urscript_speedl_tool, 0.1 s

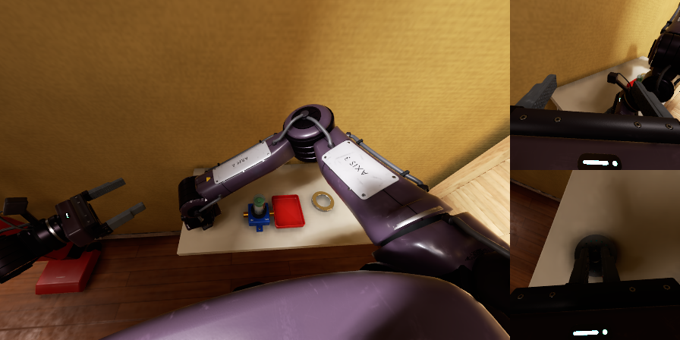R -187 611 270, -22 91 36, 86 0 51, 16. L -319 380 226, 65 17 74, 76 -8 -65, 110. Base. Camera 640, 0 78 63, 100 0 0

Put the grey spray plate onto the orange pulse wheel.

speedl(in_tool([0.032, -0.003, -0.074, -0.04, -0.02, 0.07]), a=5) # right
rq_move(255) # right
speedl(in_tool([0.000, 0.000, 0.000, 0.00, 0.00, 0.00]), a=5) # left
rq_move(0) # left
set_base([0.000, 0.000, 0.00])
